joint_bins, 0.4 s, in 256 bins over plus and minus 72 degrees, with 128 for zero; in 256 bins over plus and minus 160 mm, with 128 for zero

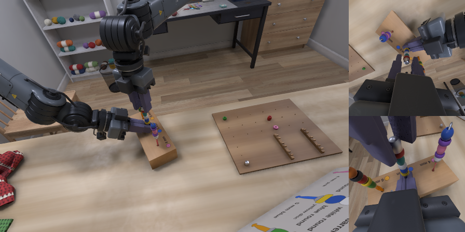R joints 9 29 -72 72 -19 15 4, 227 4 71, 6 85 -52, 100 -7 0, 5. L joints -8 12 -56 104 24 -89 -12, 227 8 167, 0 -1 -100, -71 -71 0, 26. Torso joints 786. Base. Camera 648 17 512, -70 14 -70, 29 95 -10

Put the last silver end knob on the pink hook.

128 128 128 128 128 128 128 80 132 130 121 133 144 122 121 72 128 128 128 128
